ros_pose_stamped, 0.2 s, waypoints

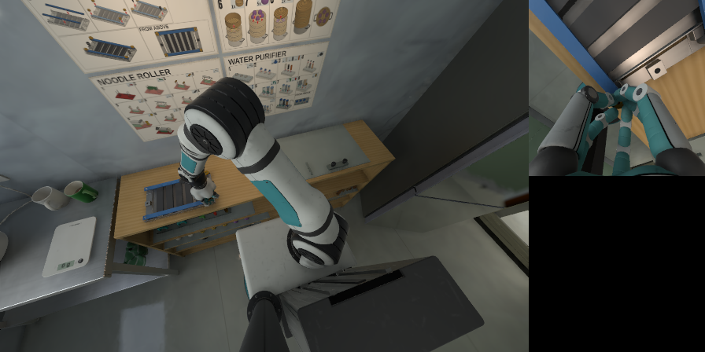R 407 318 849, 0 1 -100, -1 -100 -1, 15, tips 0 -10 142, 12 -10 143, 17 2 142, 7 18 142, -14 11 142. Base. Camera 4 168 1631, 49 -15 -86, -30 -96 0
pose: {position: {x: 0.4073, y: 0.3179, z: 0.8489}, orientation: {x: -1.000, y: 0.004, z: -0.002, w: 0.004}}
gripper: {position: 0.0151}
thumb: {thumb_x: 0.0000, thumb_y: -0.0100, thumb_z: 0.1418}
index: {index_x: 0.0116, index_y: -0.0100, index_z: 0.1432}
middle: {middle_x: 0.0174, middle_y: 0.0022, middle_z: 0.1422}
ring: {ring_x: 0.0074, ring_y: 0.0176, ring_z: 0.1420}
little: {little_x: -0.0138, little_y: 0.0108, little_z: 0.1421}
base: {forward: 0.0000, left: 0.0000, turn_left: 0.000}

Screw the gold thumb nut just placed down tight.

pose: {position: {x: 0.4061, y: 0.3150, z: 0.8383}, orientation: {x: -0.983, y: 0.182, z: -0.002, w: -0.002}}
gripper: {position: 0.0000}
thumb: {thumb_x: 0.0000, thumb_y: -0.0051, thumb_z: 0.1402}
index: {index_x: 0.0018, index_y: -0.0011, index_z: 0.1374}
middle: {middle_x: 0.0010, middle_y: 0.0016, middle_z: 0.1370}
ring: {ring_x: 0.0008, ring_y: -0.0007, ring_z: 0.1370}
little: {little_x: 0.0016, little_y: -0.0004, little_z: 0.1364}
base: {forward: 0.0001, left: -0.0001, turn_left: 0.000}
